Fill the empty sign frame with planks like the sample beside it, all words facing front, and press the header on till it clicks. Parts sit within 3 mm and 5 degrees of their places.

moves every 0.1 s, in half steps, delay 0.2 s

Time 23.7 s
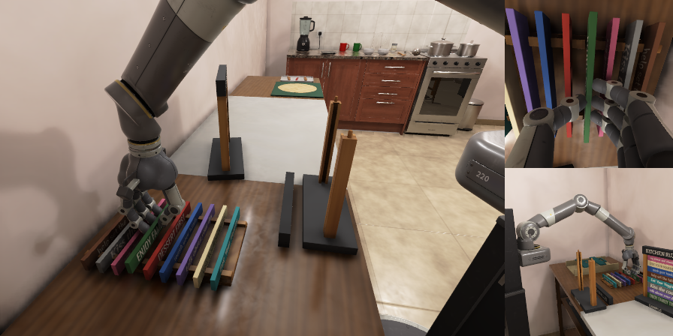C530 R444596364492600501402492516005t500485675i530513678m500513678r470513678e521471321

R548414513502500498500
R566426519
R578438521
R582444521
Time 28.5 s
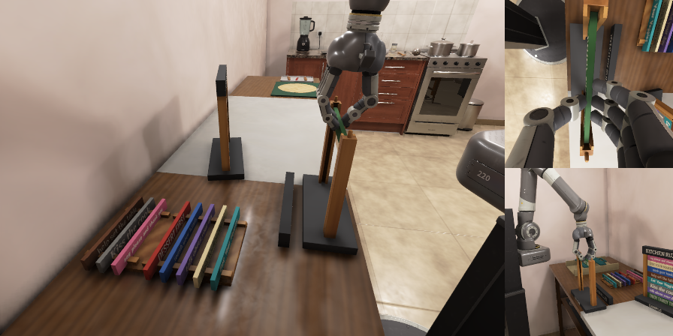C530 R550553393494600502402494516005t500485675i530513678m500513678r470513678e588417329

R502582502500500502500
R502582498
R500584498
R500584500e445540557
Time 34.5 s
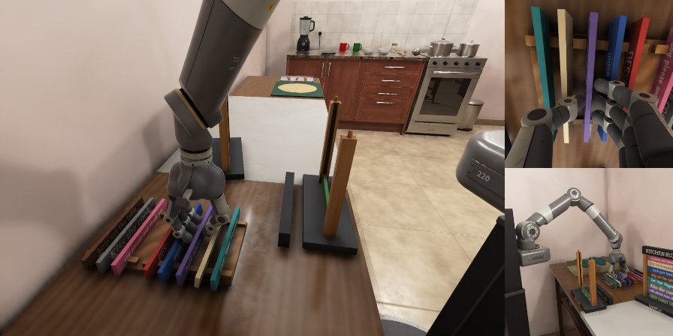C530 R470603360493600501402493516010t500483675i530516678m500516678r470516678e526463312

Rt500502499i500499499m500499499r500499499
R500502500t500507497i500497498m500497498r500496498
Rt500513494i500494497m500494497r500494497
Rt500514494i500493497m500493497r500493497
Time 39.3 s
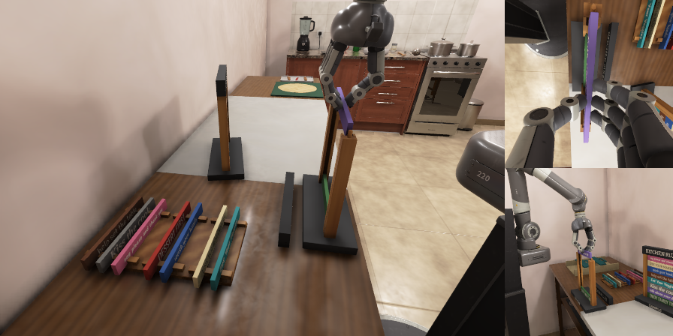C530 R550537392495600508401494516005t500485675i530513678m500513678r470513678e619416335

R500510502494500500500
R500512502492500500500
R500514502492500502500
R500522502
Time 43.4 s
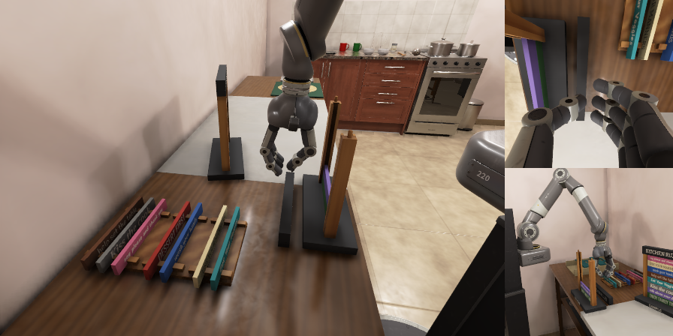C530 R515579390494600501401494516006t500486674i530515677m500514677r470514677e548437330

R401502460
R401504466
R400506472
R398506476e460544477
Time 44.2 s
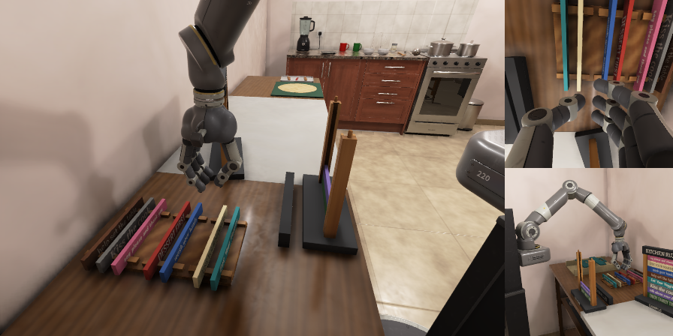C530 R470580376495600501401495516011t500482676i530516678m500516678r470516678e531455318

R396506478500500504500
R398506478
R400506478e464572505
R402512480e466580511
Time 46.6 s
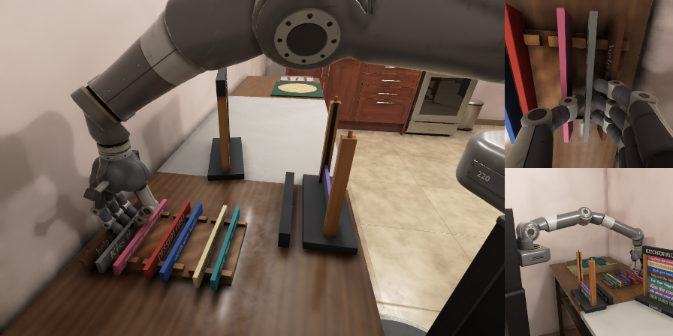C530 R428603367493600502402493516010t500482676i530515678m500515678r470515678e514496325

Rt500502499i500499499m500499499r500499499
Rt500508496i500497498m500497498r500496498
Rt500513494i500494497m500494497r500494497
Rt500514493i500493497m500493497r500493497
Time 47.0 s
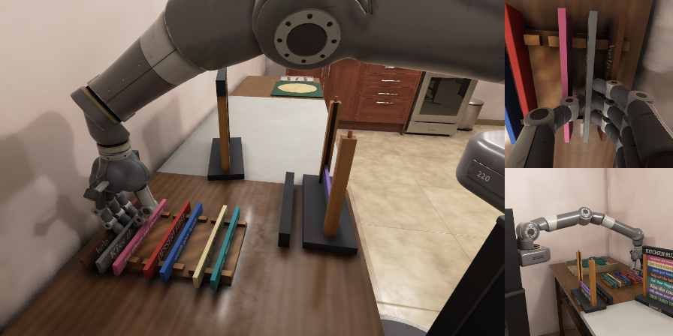C530 R428603367493600502402493516007t500484676i530514678m500514678r470513678e514496325

Rt500514494r500492497
Rm500493497
hold
hold
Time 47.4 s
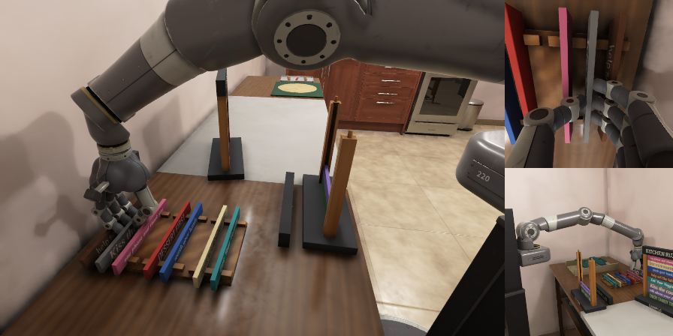C530 R428603367493600502402493516005t500485675i530513678m500513678r470513678e514496325

R500478500
R500452500
R502426500
R508412502
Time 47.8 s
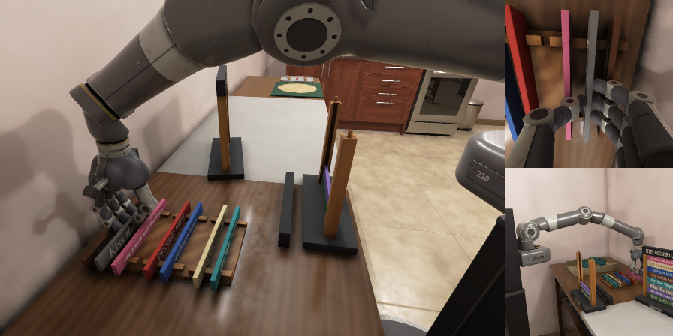C530 R427598367493600502402493516005t500485675i530513678m500513678r470513678e514493324

R530410506e520428478
R554418511
R572432515
R584442519502500498500
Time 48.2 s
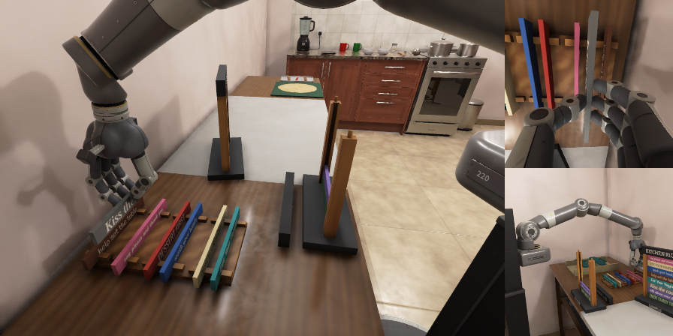C530 R434579368492600502402492516005t500485675i530513678m500513678r470513678e519476320

R590448519
R590450519
R590450519502500496500e548432483
R590450519e550438483
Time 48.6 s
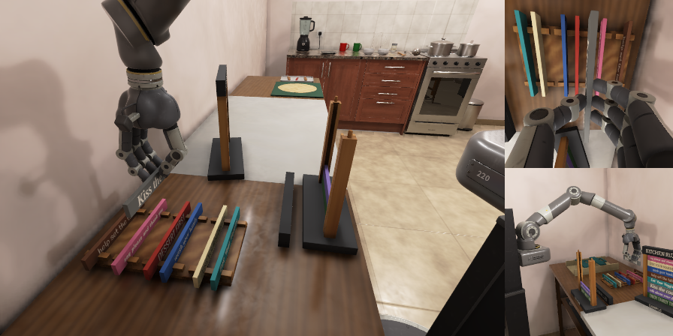C530 R453567372492600503402492516005t500485675i530513678m500513678r470513678e530457316

R588450517
R590450519502500498500
R590450521
R590450519
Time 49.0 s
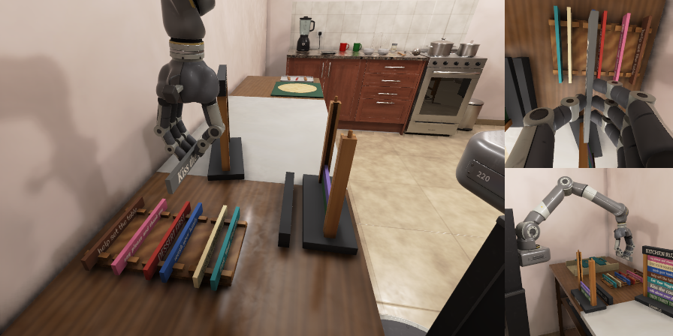C530 R473556377493600504402492516005t500485675i530513678m500513678r470513678e543442314

R590448521502500496500
R590450521e566454499
R588450519
R588450519502502496500
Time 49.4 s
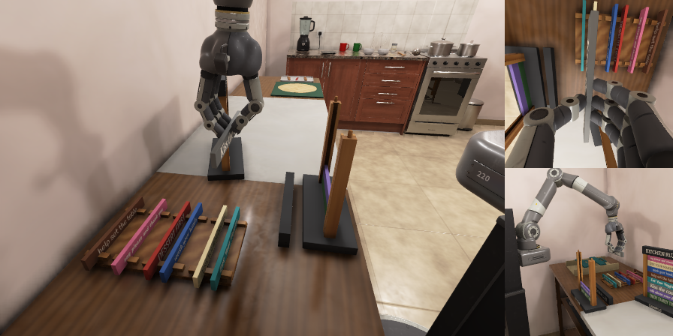C530 R493545381493600505402492516005t500485675i530513678m500513678r470513678e558430315

R590448521
R588450519502500498500
R582456519
R576464517
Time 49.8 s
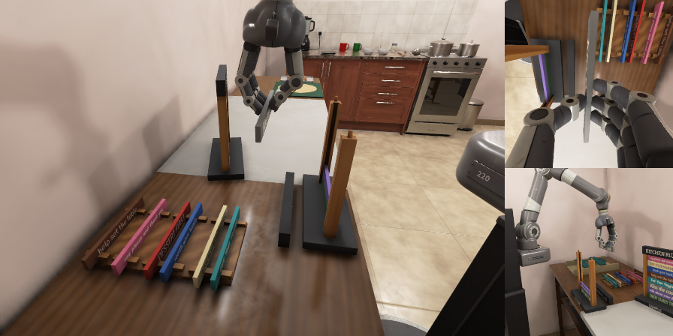C530 R512534385493600506402493516005t500485675i530513678m500513678r470513678e579420318

R570474517502500496500
R564484515
R560492515
R560494517e587504549
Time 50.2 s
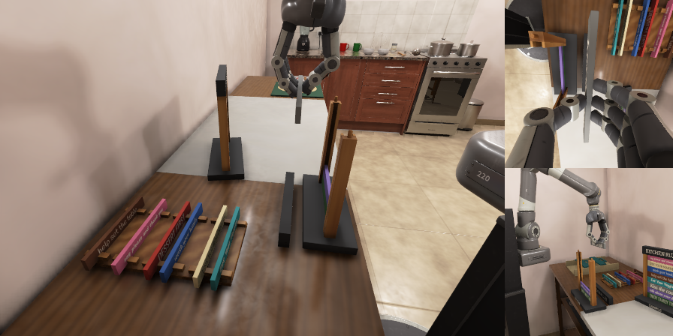C530 R528528388494600507401493516005t500485675i530513678m500513678r470513678e603415330

R568496517e582506529
R578502515502502498500
R566512513
R544522511e518502490
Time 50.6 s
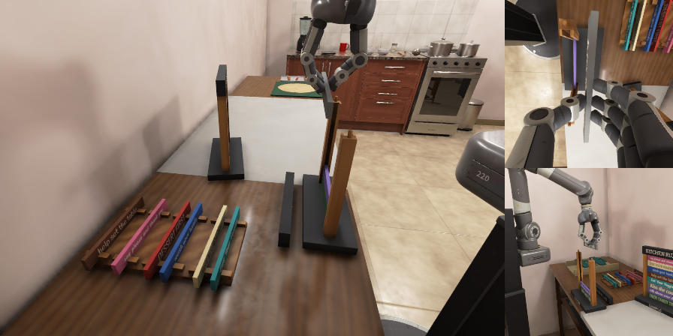C530 R544528392495600508402493516005t500485675i530513678m500513678r470513678e623417339

R520520504e494496484
R506508500e492496492
R502500500
hold
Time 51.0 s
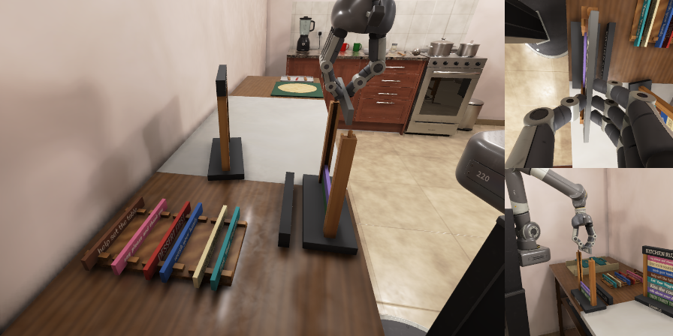C530 R550531393495600508402494516005t500485675i530513678m500513678r470513678e625417337

hold
R500508500502498500500
R502522500502498502500e488496488
R502524500502498504500e480496484
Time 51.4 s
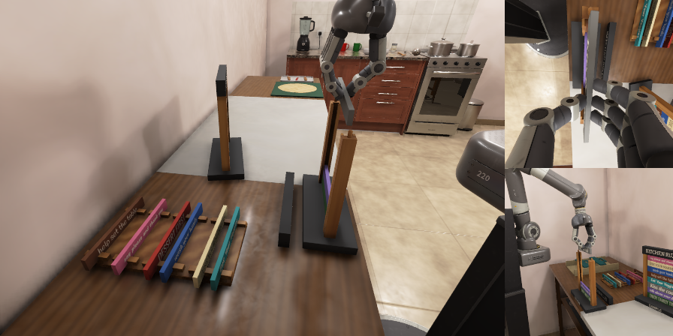C530 R550532393495600509401494516005t500485675i530513678m500513678r470513678e625417337

R502520500e480496486
R500514498e484496492
R500510496e488498494
R498504494
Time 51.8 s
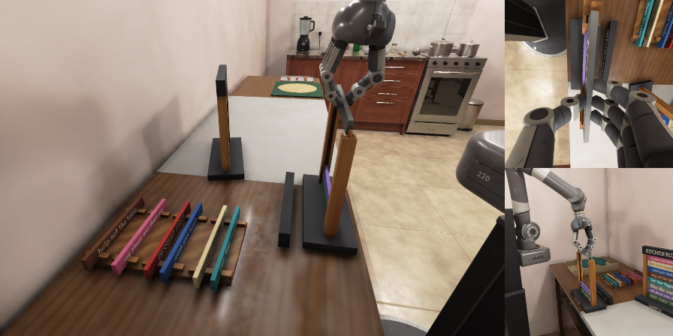C530 R550537393493599509401492515005t500485675i530513678m500513678r470513678e620416334

R500502496498500500500
R500504498496500500500
R500508500494500500500
R500512502492500502500
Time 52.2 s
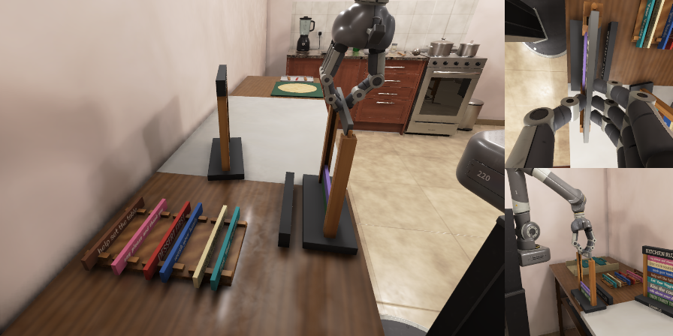C530 R550538392493599508401492515005t500485675i530513678m500513678r470513678e619415334

R500512502492500502500t500512495i500492497
R502520502
R500532502496500500500
R500550500
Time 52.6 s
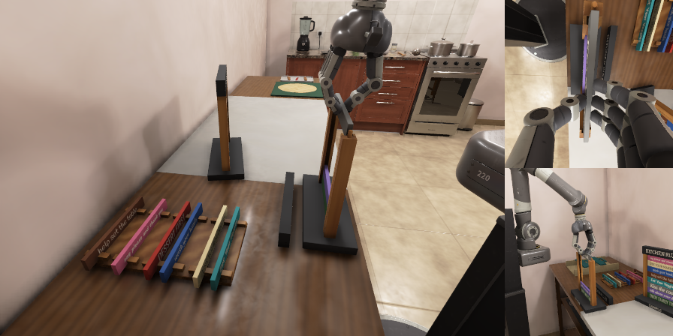C530 R550541393493600503401492515005t500485675i530513677m500513678r470513678e612415333

R498568500
R500582500
R502588500
R502590500
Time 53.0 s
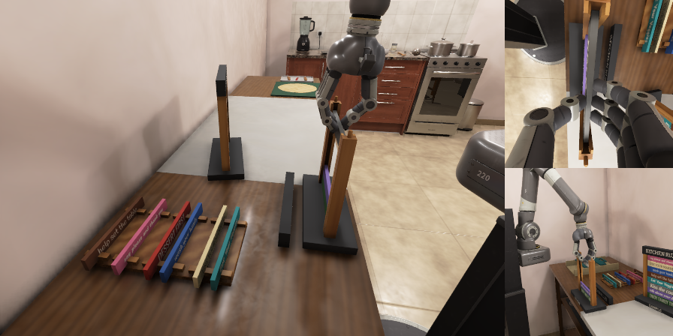C530 R550555393493600502401493515005t500485675i530513677m500513677r470513678e587417329

R502590498
R502582498502500502500
R500574498
R500558498
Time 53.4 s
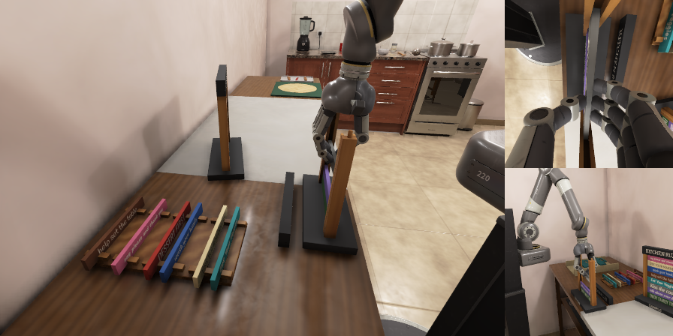C530 R550575393493600502401493515005t500485675i530513677m500513677r470513678e568425337

R500540498t500511496i500493498m500494498r500493497
R500520498t500505498i500497499m500497499r500497499
Rt500499500i500500499m500501500r500501500
R500500500t500498500i500502500m500502500r500502501
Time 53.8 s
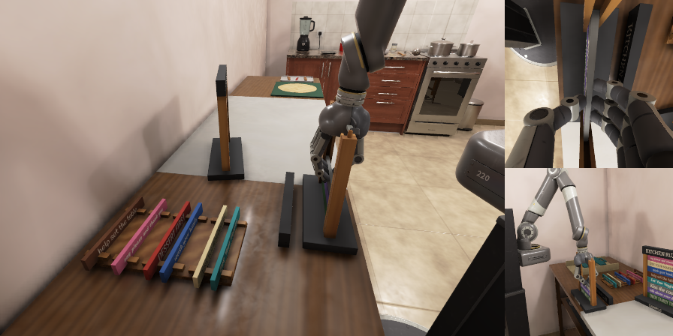C530 R550584393493600502401492515005t500485675i530514678m500513678r470513678e562429344

Rt500497500i500503500m500503500r500503500
Ri500503500m500503500r500503500
Ri500502500
Rt500499500r500503500
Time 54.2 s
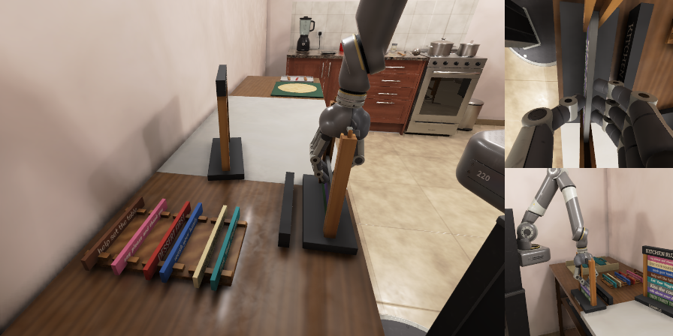C530 R550585393492600502402492515011t500482676i530516678m500516678r470516678e562429344

Rt500499500i500501500m500501500
Rt500498500m500501500
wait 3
R500478500
R492458502
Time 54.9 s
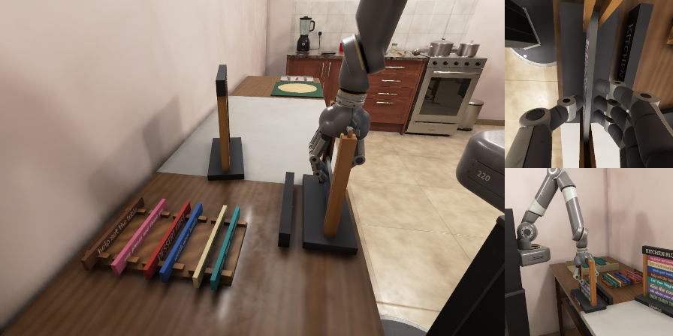C530 R550585393492600502402492515016t500479676i530518678m500518678r470519678e562429344

R464456505t500504499i500499500m500498500r500498500
R430468509t500502500e477506464
R408484507t500505498i500498499m500498499r500497499e457520467
R402496492t500499500i500501500m500501500r500499500e452524469
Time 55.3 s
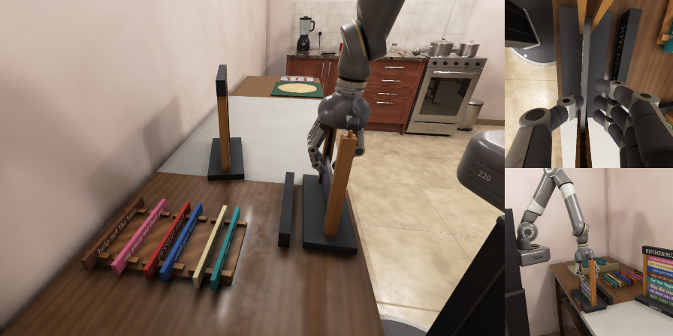C530 R545576394492600503402491515014t500481675i530518678m500517678r470518678e563427336

R413504463t500504499i500498499m500498499r500497499
R427510435t500507498i500496499m500496499r500496499
R437514421500500500500t500511496i500494498m500494498r500494498
R439514417t500497502i500501501m500502501r500502501
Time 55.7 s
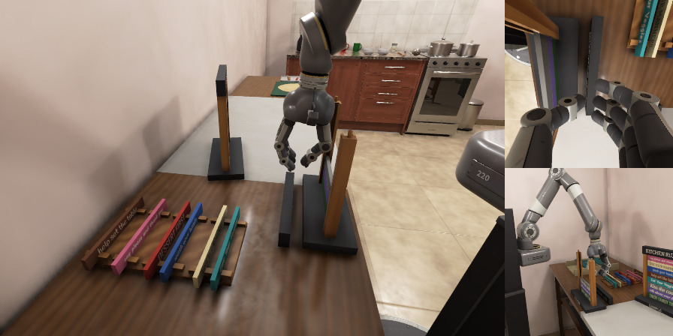C530 R525576389493600502401493516009t500483675i530516677m500516677r470515677e555432328

R431514423
R425514431498502500500m500504502
R417514439t500496501e469530456
R413516447e465536457
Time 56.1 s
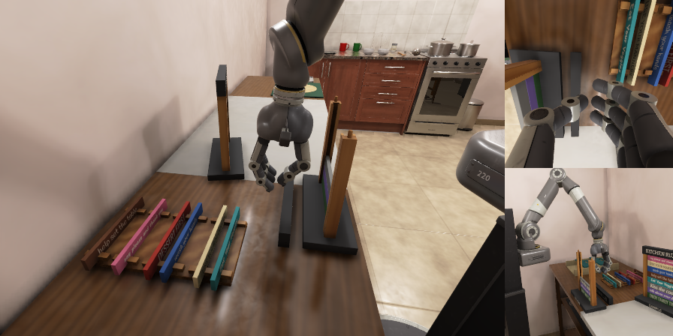C530 R510579372493600502402493516009t500484675i530516678m500516678r470515678e550435317

R417520451e463540465
R427528457e462540473
R450538475e466536489
R478542490e472528502
